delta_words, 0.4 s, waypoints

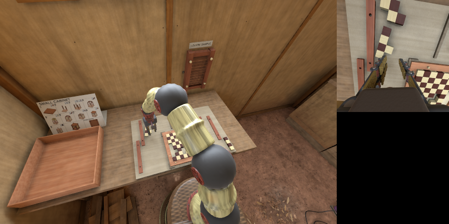R -128 888 528, 1 100 -1, 91 0 42, 38. Base. Camera 969, 0 77 63, 100 0 0

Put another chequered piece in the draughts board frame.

R left 51 down 9 away 47 cw 21 B500500500
